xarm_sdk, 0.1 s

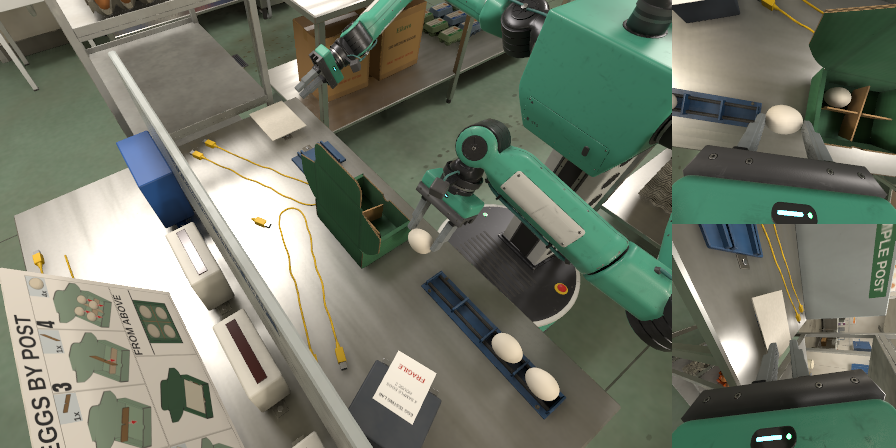R 598 -508 86, 90 7 -42, 42 3 91, 17. L 615 74 109, 40 4 -92, 9 -100 0, 54. Base. Camera 967 360 726, -28 -52 -81, -87 49 -2
right.set_servo_cartesian([598.3, -507.5, 86.1, 115.0, -0.3, 94.4])
right.set_gripper_position(135)
left.set_servo_cartesian([614.8, 74.1, 109.3, -180.0, -23.5, 5.2])
left.set_gripper_position(419)
base.move(0.0, 0.0, 0.0)

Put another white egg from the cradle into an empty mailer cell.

right.set_servo_cartesian([598.0, -507.2, 85.9, 115.0, -0.4, 94.4])
left.set_servo_cartesian([620.3, 21.6, 108.5, -180.1, -22.8, 5.2])
left.set_gripper_position(399)
base.move(0.1, 0.2, 0.0)
